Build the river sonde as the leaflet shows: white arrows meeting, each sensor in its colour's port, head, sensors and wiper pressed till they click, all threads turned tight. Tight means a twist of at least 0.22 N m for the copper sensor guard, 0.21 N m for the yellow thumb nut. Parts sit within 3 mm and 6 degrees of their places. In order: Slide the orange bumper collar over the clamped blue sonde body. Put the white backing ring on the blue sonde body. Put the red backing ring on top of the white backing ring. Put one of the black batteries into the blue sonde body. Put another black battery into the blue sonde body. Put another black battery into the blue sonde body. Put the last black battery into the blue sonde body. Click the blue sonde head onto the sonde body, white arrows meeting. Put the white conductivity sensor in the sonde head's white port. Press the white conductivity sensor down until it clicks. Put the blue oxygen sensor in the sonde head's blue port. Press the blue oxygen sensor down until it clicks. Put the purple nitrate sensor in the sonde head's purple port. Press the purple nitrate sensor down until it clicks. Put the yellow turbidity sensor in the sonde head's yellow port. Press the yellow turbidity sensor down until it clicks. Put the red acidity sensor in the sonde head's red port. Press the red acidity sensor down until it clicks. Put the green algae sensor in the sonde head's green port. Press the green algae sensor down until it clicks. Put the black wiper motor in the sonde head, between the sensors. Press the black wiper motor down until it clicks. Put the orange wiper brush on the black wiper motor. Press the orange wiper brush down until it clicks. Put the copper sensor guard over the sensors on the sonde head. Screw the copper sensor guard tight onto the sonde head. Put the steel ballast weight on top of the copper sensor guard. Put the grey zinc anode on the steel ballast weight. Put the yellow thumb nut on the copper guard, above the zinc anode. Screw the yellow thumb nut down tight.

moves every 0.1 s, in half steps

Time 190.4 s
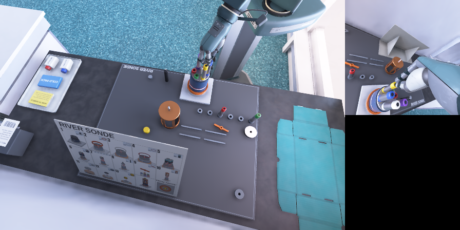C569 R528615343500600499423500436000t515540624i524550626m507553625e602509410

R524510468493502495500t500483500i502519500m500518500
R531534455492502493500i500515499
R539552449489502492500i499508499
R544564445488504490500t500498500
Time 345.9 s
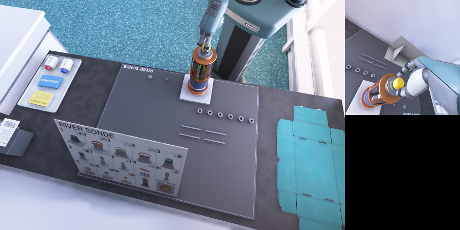C569 R526604350500600500444500417013t502527625i529565626m506544570e582509439

Rt495510500i504491499
Rt505513499i496488497
Rt511514498i492486496
Rt513509499i494490497
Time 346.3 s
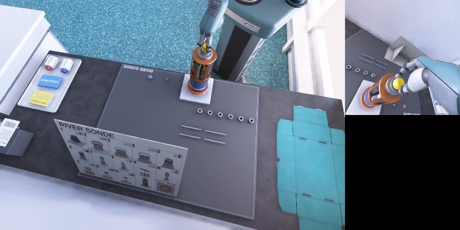C569 R526604350500600500444500417002t501534625i529558625m506544570e582509439

Ri494490497
Rt513509498i494491496
Rt513510498i493490496
R500502500t513511497i493490495
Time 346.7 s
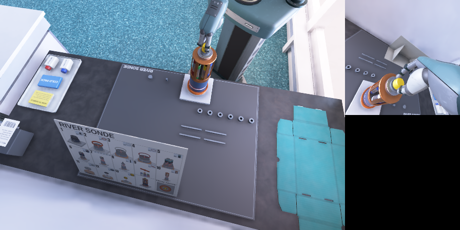C569 R526604350500600500444500417007t505531625i525560626m506544570e582509439

Rt513512496i493489495
Rt513513495i494488495
Ri495487495
Rt510515496i498487496
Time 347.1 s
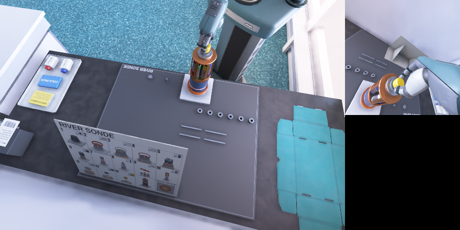C569 R526605350500600500444500417011t514528625i516563625m506544570e582509439

Rt504500500i498501500
Rt502497500i499504500
Rt501495500i499505500
Rt497497500i503503500
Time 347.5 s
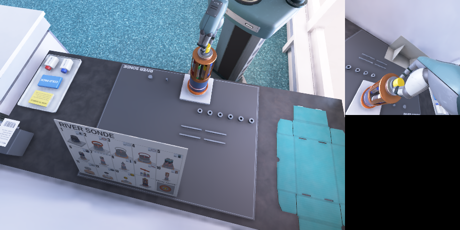C569 R526604350500600500444500417017t517525625i515568625m506545570e582509439

Rt489500500i509500500
Rt484505500i515496500
Rt484508500i514493500
Rt492509499i508492499
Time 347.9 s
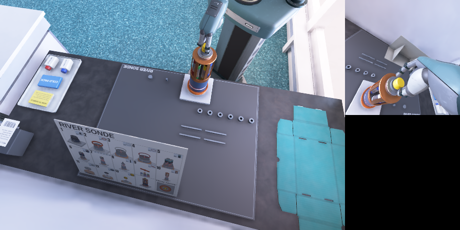C569 R526604350500600500444500417011t499529625i531564626m506544570e582509439

Rt502511499i499489498
Rt510514499i493486497
Rt511513498i492487496
Rt512508499i494491497
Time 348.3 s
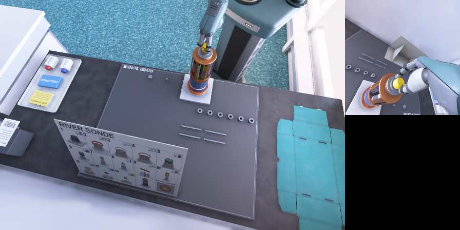C569 R526604350500600500444500417002t501534625i529558625m506544570e582509439

Rt512508499i494491496
Rt513508498i494491496
Rt513510497i493491495
Rt513511496i493490495
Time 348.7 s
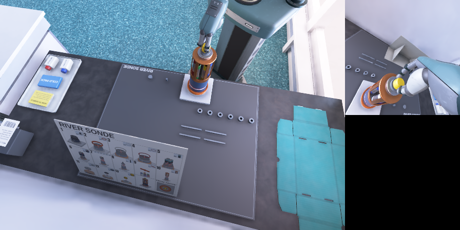C569 R526605350500600500444500417008t506530625i524561625m506544570e582509439

Rt513512496i493489495
Rt512514496i495488496
Rt511515496i497487496
hold
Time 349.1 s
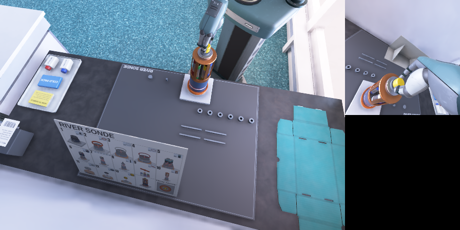C569 R526605350500600500444500417011t515528625i516564625m506544570e582509439

Rt503498499i498503500
Rt502495499i499505500
Rt499495500i500505500
Rt493498500i507502500
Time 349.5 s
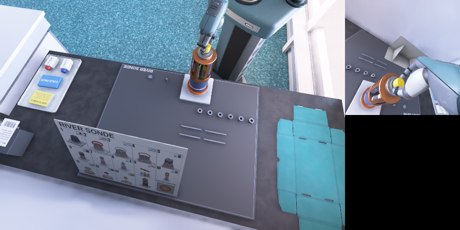C569 R526604350500600500444500417018t516524624i515568625m506545570e582509439

Rt486502500i513497500
Rt483507500i515493500
Rt488509500i511492500
Rt498511500i503491499
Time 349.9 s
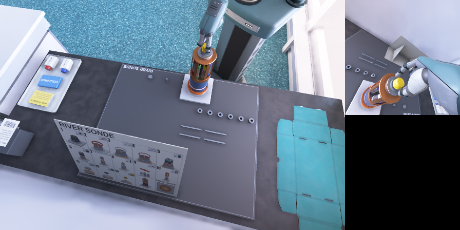C569 R526604350500600500444500417008t499530625i532562626m506544570e582509439

Rt507513499i495488497
Rt512514498i492486495
Rt512509500i493490497
Rt512508499
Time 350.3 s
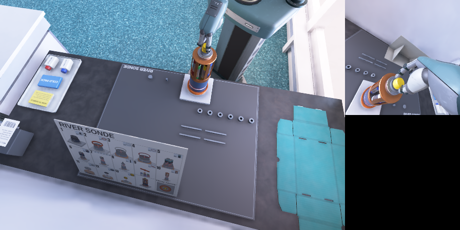C569 R526604350500600500444500417003t502533625i529559625m506544570e582509439

Rt513508498i494490496
Rt513510497i493490495
Rt513510497
Rt514512496i493489495
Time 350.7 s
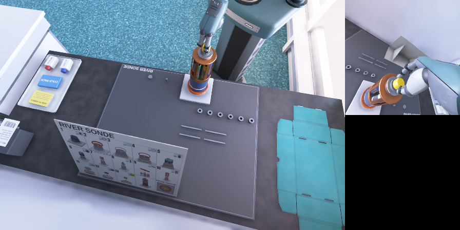C569 R526605350500600500444500417008t506530625i524562625m506544570e582509439

Rt513513496i494488496
Rt512514496i494487496
Rt510515496i497486496
Rt504499500i497501500
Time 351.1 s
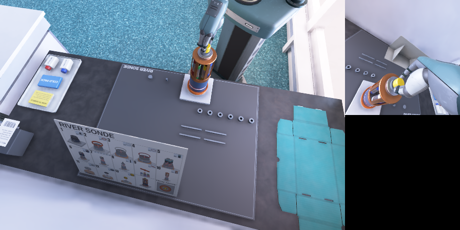C569 R526604350500600500444500417012t515528625i515565626m506544570e582509439

Rt503496500i499504500
Rt501496499
Rt496497499i504502499
Rt488501500i511499500
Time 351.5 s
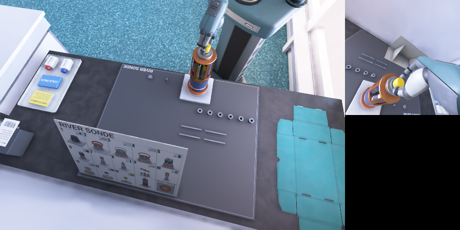C569 R526604350500600500444500417018t514524624i517568625m506545570e582509439

Rt483505500i515495500
Rt485508500i514493500
Rt494510500i506491499
Rt504512500i498489498
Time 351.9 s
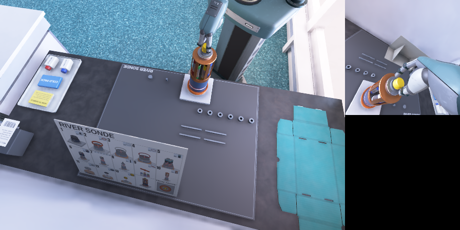C569 R526604350500600500444500417006t499532625i531560625m506545570e582509439

Rt511514498i493486496
Rt513509499i493489497
hold
Rt512509498i493491496
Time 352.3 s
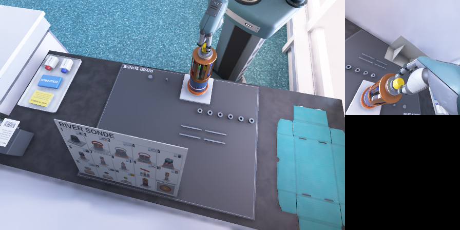C569 R526604350500600500444500417005t503532625i528558626m506545570e582509439

Rt512510498i493490496
Rt513511497i493490495
Rt513512496i493489495
Rt513514496i494489495
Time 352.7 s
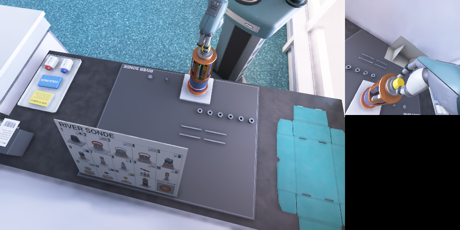C569 R526605350500600500444500417010t509529625i522562626m506545570e582509439

Rt512514495i495487495
hold
Rt504500499i497501500
Rt502497500i498503500
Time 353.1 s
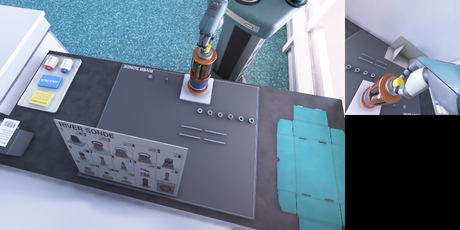C569 R526605350500600500444500417013t515527625i516565626m506545570e582509439

Rt501496500i498505500
Rt499497500i501504500
Rt492499500i508501500
Rt485503500i514497500
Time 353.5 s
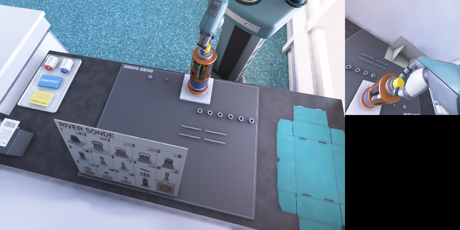C569 R526604350500600500444500417018t512524625i520568626m506545570e582509439

Rt483507500i515493500
Rt490509500i510492500
Rt500511500i501489499
Rt509514499i494486497
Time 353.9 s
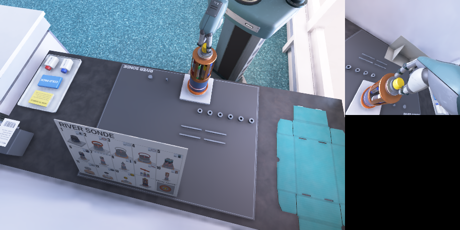C569 R526604350500600500444500417003t500533625i531558625m506545570e582509439

Rt512514498i492486495
Rt512508499i493491496
Rt512508499
Rt513508498i494491496
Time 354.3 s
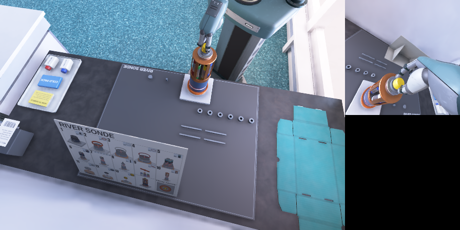C569 R526605350500600500444500417005t503532625i527559625m506545570e582509439

Rt513510497i494490496
Rt513511496i493490495
Rt513512496i493489495
Rt512513496i494488496
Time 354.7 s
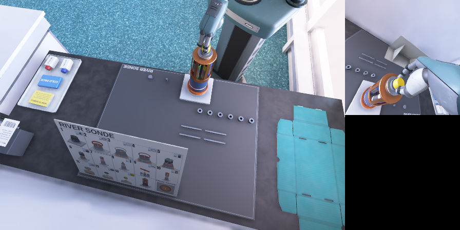C569 R526605350500600500444500417010t510529625i520563625m506545570e582509439

Rt511515496i496487496
hold
Rt503498500i498502500
Rt501495500i498505500
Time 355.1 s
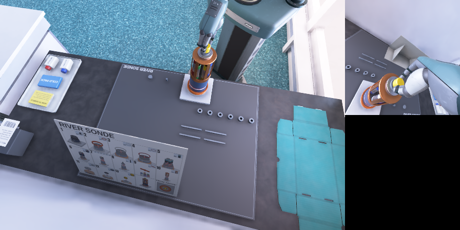C569 R526605350500600500444500417013t516527625i515565626m506545570e582509439

Rt500495499i500505499
Rt494497499i505503499
Rt487502500i512499500
Rt483507500i515494500
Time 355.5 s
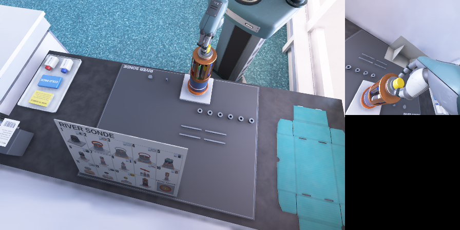C569 R526604350500600500444500417017t508524625i523568625m506545570e582509439

Rt487509500i512492500
Rt496510499i504491499
Rt506512499i496488498
Rt511514498i492486496
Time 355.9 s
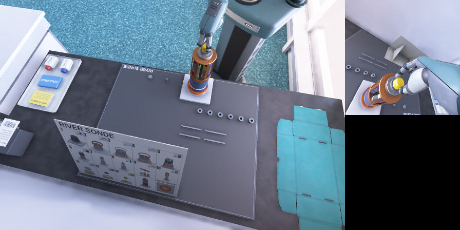C569 R526604350500600500444500417002t500534624i530558625m506545570e582509439

Rt513509500i494490497
Ri494490497
Rt513508499i494490496
Rt513509498i494490496
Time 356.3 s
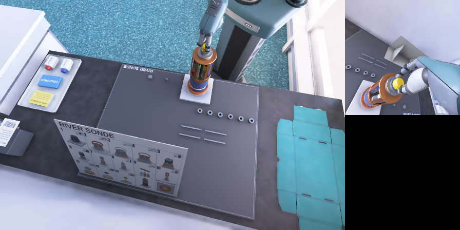C569 R526604350500600500444500417005t503532625i527560626m506545570e582509439

Rt513510496i493490495
Rt514512496i493489495
Rt513513496i493489495
Rt512514496i495487496
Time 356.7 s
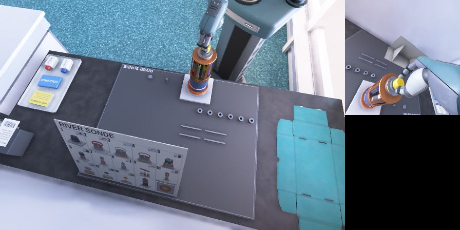C569 R526605350500600500444500417011t511528625i519564625m506545570e582509439

hold
Rt505499499i498501500
Rt503497500i499503500
Rt502496500i499504500
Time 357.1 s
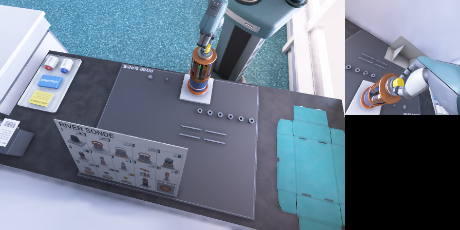C569 R526605350500600500444500417015t516526625i515567626m506545570e582509439

Rt497497500i502503500
Rt490499500i509500500
Rt484504500i515496500
Rt484508500i515493500
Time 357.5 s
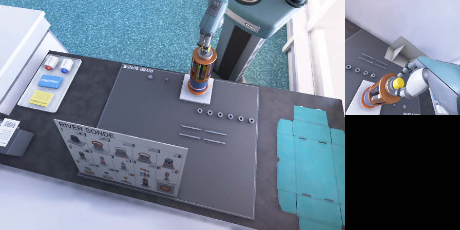C569 R526604350500600500444500417015t504525625i527566626m506545570e582509439

Rt492509499i508492499
Rt502512499i499489498
Rt510514498i493486496
Rt511513499i492486496
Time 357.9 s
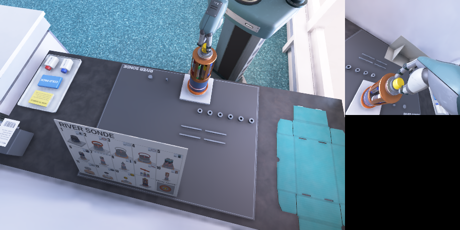C569 R526604350500600500444500417002t501534624i530558625m506545570e582509439

Rt512508500i493490497
Rt512508499
Rt513509498i493490496
R500502500t513510497i493490495
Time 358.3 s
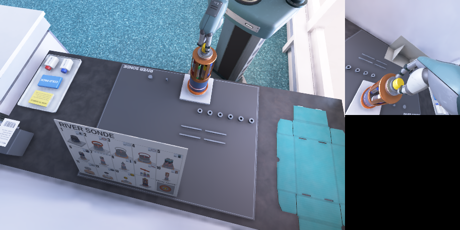C569 R526604350500600500444500417007t504531625i526560626m506544570e582509439

Rt514511497i493489495
Rt514513496i494488495
Rt513514495i495487495
Ri496487495
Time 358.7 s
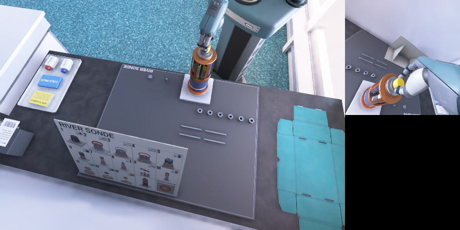C569 R526605350500600500444500417012t514528625i518564626m506545570e582509439

Rt508516495
Rt502499500i497502500
Rt501496500i499505500
Rt498496500i500504500
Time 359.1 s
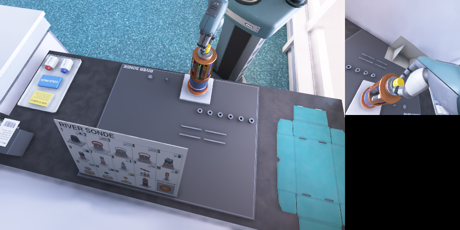C569 R526605350500600500444500417016t517525625i515567626m506545570e582509439

Rt493498500i507502500
Rt486502500i513498500
Rt483507500i515493500
Rt488509500i511492500
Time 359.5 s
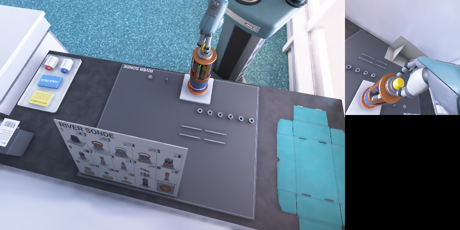C569 R526605350500600500444500417013t501527625i529565626m506545570e582509439

Rt498511500i503490499
Rt507513499i495487497
Rt512514498i492486496
Rt513509499i494490497
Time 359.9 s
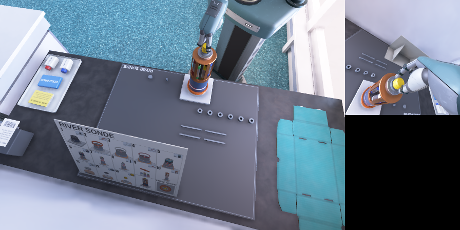C569 R526605350500600500444500417002t501534625i529557625m506545570e582509439

Ri494491497
Rt513508498i494491496
Rt513510497i493491495
Rt513511496i493490495
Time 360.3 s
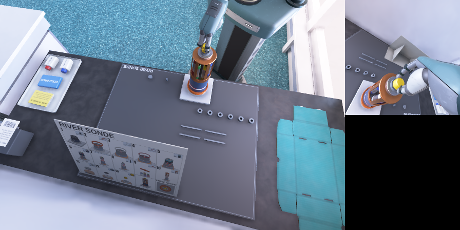C569 R526605350500600500444500417007t505531625i525560625m506545570e582509439

Rt513512496i493490495
Rt512513496i494489496
Rt511515496i495488496
Ri498487496
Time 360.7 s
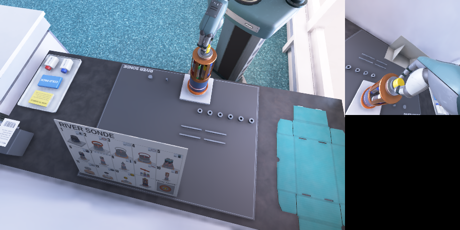C569 R526605349500600500444500417011t514528625i516563626m506545570e582509439

Rt504499499i498502500
Rt502496499i499505500
Rt501495500i499505500
Rt496497500i504503500
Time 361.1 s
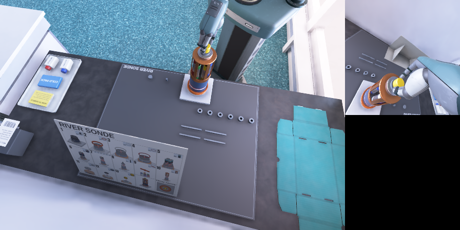C569 R526605350500600500444500417017t516524625i515568626m506545570e582509439

Rt488501500i510499500
Rt483506500i515495500
Rt485508500i514492500
Rt494509500i507491499
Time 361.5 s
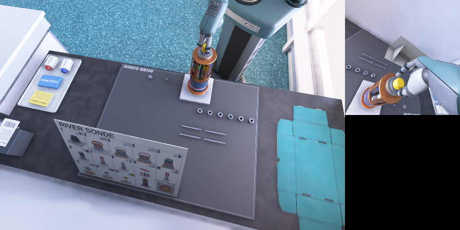C569 R526605350500600500444500417010t499529625i531563626m506545570e582509439

Rt504512499i498489498
Rt511514498i492486496
Rt513509499
Ri494491497
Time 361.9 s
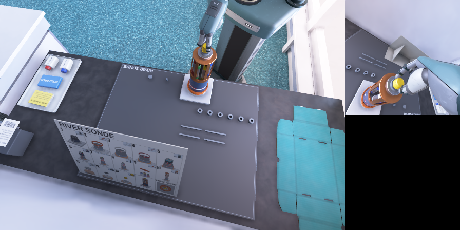C569 R526605350500600500444500417003t502533625i529557625m506545570e582509439

Rt513508499i494491496
Rt512510498i493491496
Rt513511497i493491495
Rt513512496i493490495
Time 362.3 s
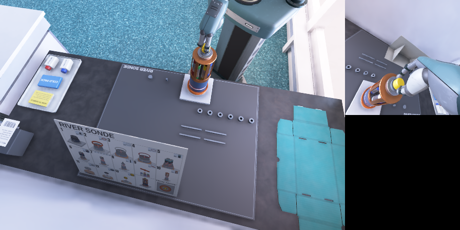C569 R526605350500600500444500417008t506530625i524561625m506545570e582509439

Rt513513496i494489496
Rt512514496i495488496
Rt510515495
Rt505500500i497501500
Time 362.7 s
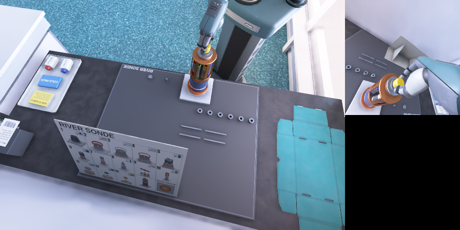C569 R526605349500600500444500417011t514528625i516564626m506545570e582509439

Rt503497499i498503500
Rt502496500i498505500
Rt498497500i501503500
Rt491499500i508501500
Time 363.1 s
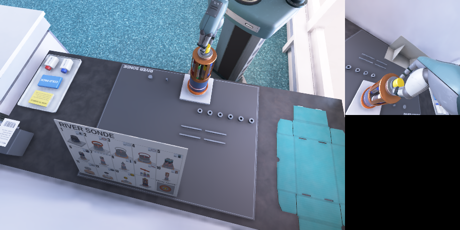C569 R526605350500600500444500417018t515524625i516568626m506545570e582509439

Rt485503500i514496500
Rt484508500i515493500
Rt490509500i509492500
Rt500511499i501490498
